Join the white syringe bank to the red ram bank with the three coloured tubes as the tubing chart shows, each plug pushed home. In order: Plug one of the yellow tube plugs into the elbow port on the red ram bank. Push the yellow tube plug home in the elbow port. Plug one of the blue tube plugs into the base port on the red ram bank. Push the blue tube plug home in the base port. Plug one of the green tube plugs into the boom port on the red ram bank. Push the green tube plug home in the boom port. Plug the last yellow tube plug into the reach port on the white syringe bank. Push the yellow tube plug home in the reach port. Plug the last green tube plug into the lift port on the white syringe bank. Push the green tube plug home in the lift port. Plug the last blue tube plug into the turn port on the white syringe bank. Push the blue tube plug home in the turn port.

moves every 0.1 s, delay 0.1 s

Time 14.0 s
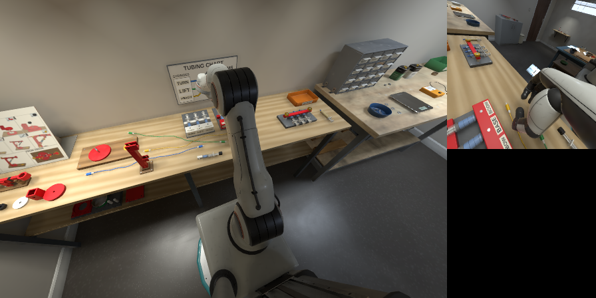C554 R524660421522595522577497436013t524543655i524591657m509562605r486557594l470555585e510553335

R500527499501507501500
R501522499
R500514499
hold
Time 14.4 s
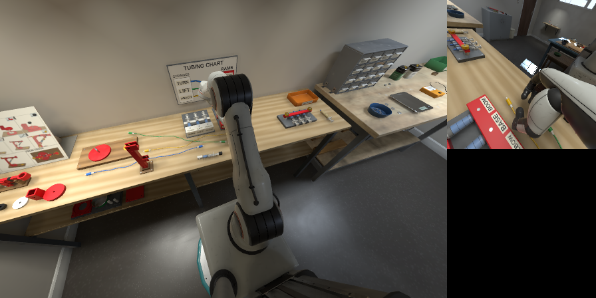C554 R524672421523595521570498429013t524543655i524591657m509562605r486557594l470555585e508561342

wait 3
R501499499
hold
R501498499
hold
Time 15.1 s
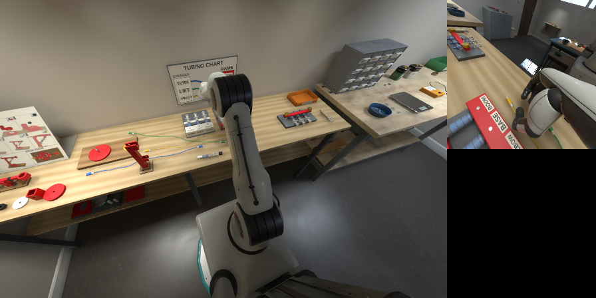C554 R524672421523595521571499429013t524543655i524591657m509562605r486557594l470555585e508560342

hold
R502501500
R507506501500499500500
R513512503500498500500
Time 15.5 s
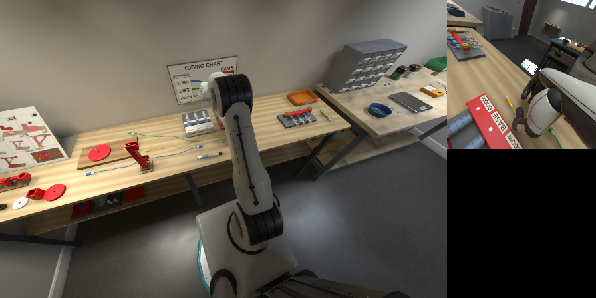C554 R524672421523595521571499429013t524543655i524591657m509562605r486557594l470555585e509561342

R518517505500498500500
R520519505500498500500
R516519503500498500500
R510518502500498500500t500499500
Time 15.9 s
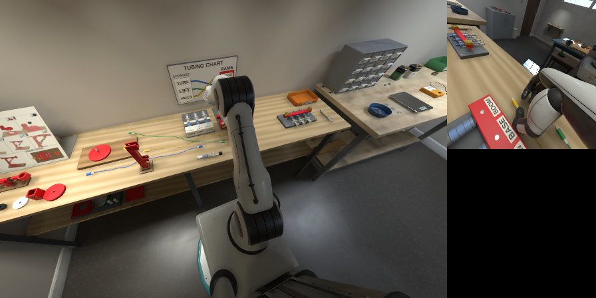C554 R531679423522595521573498431013t524543655i524591657m509562605r486557594l470555585e511563345

R504515500
R501511499
R500506499
hold
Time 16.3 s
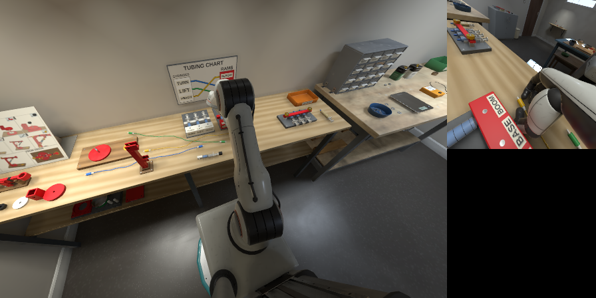C554 R533686424522595521574498433013t524542654i524591657m509562605r486557594l470555585e511566347

Rt500502501i500497500
Rt500505500i500495500
hold
Ri501495500
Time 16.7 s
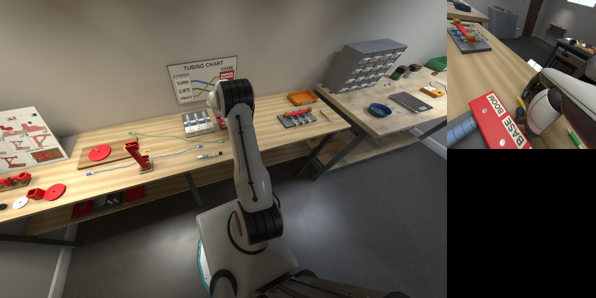C554 R533686424522595521574498433010t524544654i525589656m509562605r486557594l470555585e511566347

R501501498t500502501i501495501
hold
Rt500497500i500499500
Rt500503498i500496497m500500499r500501499l500500499
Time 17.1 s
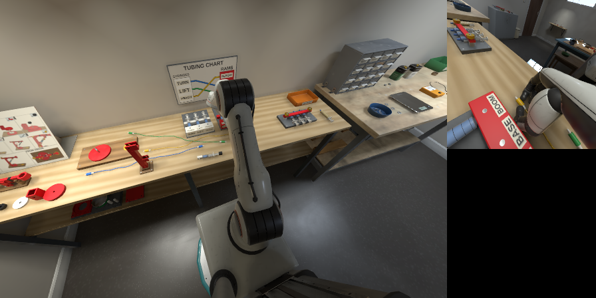C554 R533686424522595522574498433005t525547655i526584657m509562605r486557594l470555585e511566347

Rt500509496i501492495m500500495r500500496l501500496
Rt501513495i502488494
Ri502491496m500500495r500500496l501501496
Rt501509497i501492497m500500496r500500496l501501496
